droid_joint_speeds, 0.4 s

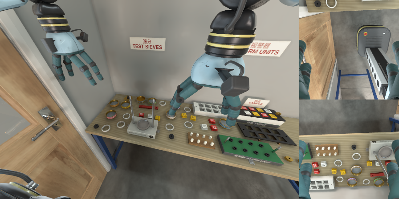R joints 156 22 -114 97 -31 92 153, 344 -51 427, 0 0 -100, 0 100 0, 112, tips 19 -66 131, 19 66 131, -19 66 131, -19 -66 131. L joints -5 132 30 92 135 -105 110, 392 342 449, 2 -1 -100, -2 -100 1, 112, tips 19 66 131, 19 -66 131, -19 -66 131, -19 66 131. Torso joints 688. Base. Camera 137 23 601, 77 20 -61, 25 -97 0

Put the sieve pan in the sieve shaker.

[0.00, -0.01, 0.00, -0.02, 0.00, 0.01, 0.00, 0.00, 0.000, 0.000, 0.000, 0.000, 0.000, 0.000, 0.000, 0.000, 0.000, 0.000, 0.000, 0.000, 0.50, -0.31, -0.39, 0.21, -0.07, 0.46, -0.62, 0.00, 0.000, 0.000, 0.000, 0.000, 0.000, 0.000, 0.000, 0.000, 0.000, 0.000, 0.000, 0.000, -0.001, 0.000, 0.000, 0.000]
